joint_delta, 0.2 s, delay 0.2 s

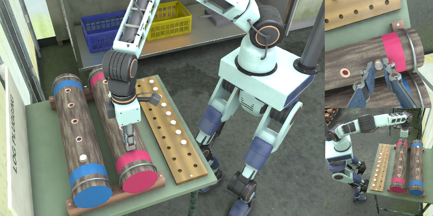R joints -131 -55 -114 93 -54 68 53, 560 -73 157, 1 0 -100, 40 91 0, 18. Torso joints 357. Base. Camera 893 420 887, -49 -51 -71, -72 69 0

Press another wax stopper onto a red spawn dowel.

R499500500498501502499511 B500500500
